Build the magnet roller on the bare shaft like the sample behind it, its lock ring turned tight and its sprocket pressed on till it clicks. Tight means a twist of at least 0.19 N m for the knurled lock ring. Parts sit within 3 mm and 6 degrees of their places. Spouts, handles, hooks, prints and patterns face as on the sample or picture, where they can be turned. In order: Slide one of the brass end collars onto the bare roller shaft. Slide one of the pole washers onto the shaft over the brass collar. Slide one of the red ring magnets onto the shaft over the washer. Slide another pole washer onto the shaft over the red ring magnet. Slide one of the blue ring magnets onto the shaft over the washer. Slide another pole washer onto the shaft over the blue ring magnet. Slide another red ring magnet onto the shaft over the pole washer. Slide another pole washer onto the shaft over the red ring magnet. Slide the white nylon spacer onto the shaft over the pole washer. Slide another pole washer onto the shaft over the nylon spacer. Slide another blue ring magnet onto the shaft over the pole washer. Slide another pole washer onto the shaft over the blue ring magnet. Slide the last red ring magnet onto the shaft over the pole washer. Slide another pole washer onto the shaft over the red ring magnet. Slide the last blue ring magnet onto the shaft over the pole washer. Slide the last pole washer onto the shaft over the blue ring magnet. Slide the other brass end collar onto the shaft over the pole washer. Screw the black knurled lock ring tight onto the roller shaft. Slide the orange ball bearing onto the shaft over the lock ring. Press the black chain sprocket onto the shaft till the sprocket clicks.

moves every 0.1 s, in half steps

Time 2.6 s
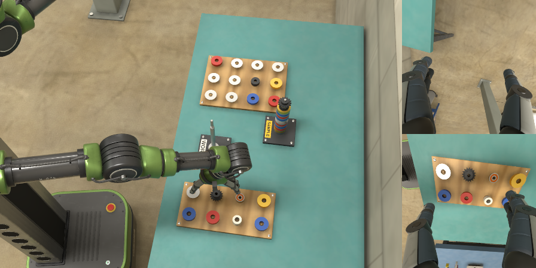C561 R493865397500600500600500503126t500425646i512574647m488574647e435771381 L430840613500600500400500497126t500575645i512426647m488426647e398757547

R492496497 L494496494
R492490497 L494490494
R494476498e498488500 L494476494e500488498
R494458498e500470500 L494458494e502466498
R490448495e498460500 L494444494e502456498
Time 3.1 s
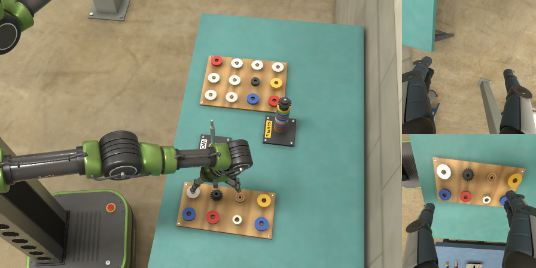C561 R494860397500600500600500503126t500425646i512574647m488574647e435767381 L430836614500600500400500497126t500575645i512426647m488426647e398754548

R488446495e498456500 L494442494e500456498
R484456495e494468500 L491456489e500470496
R484474495e494488500 L491474489e500488496
Re492506499 Le498504494
hold
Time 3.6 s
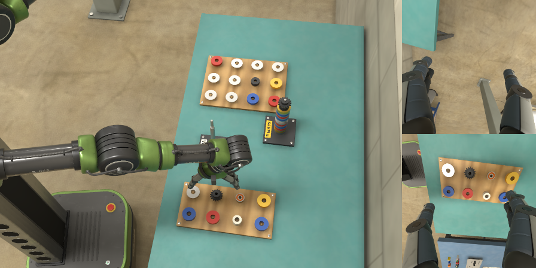C561 R493854397499600500600501503126t500425646i512574647m488574647e435759381 L429829613499600499400499497126t500575645i512426647m488426647e398746547

hold
hold
hold
R520494502509492489500t500502500i500498500m500498500 L521510484498510494500t500497500i500503500m500503500
R546494506518484477500t500511500i500489500m500489500 L548526470495522488500t500489500i500511500m500511500
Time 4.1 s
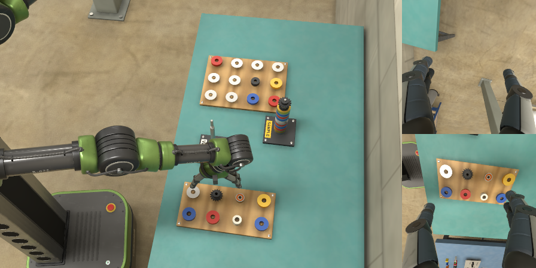C561 R496853398503600502600497506126t500426646i512572647m488572647e434760381 L432830612501600499400501500126t500573646i512428647m488428647e398747547

R562494507522478470500t500512500i500488500m500488500e487552485 L572542455493532483500t500488500i500512500m500512500e519578467
R562492505523476468500t500511499i500489499m500489499e489550485 L580544448494538479500t500489500i500511500m500511500e523572466
R558490503520474469500t500510499i500490499m500490499e493524485 L581546444494540479500t500489500i500511500m500511500e519568463
R554488502518474469500t500511500i500489500m500489500e501502488 L577542442494540479500t500489500i500511500m500511500e524528470
R548488502516474469500t500512500i500488500m500488500e497514488 L571540441493538481500t500489500i500511500m500511500e524520472
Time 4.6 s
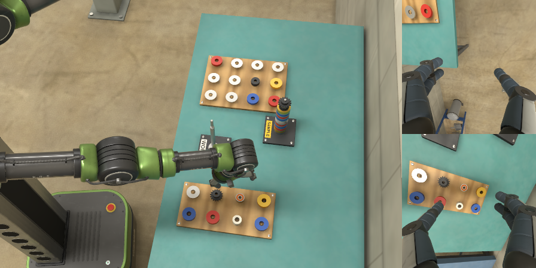C561 R509852399521596519595476520095t500443645i512555646m488555646e433767378 L449840603513599492404514524095t500557646i512445647m488445647e402761540

R542488501516474471500t500513500i500487500m500487500 L567536441495536482500t500489500i500511500m500511500e520526469
R536490497514474471500t500512500i500488500m500488500 L563538439495536484500t500489500i500511500m500511500e517528467
R535490495512472469500t500512500i500488500m500488500 L565538435495538482500t500489500i500511500m500511500e521524467
R529492494513470467500t500508500i500494500m500494500 L568538429495542482500t500498500i500501500m500501500e521526466
R527492492511468467500t500501500i500499500m500499500 L568538425497542482500t500487498i500510499m500510499e515544459
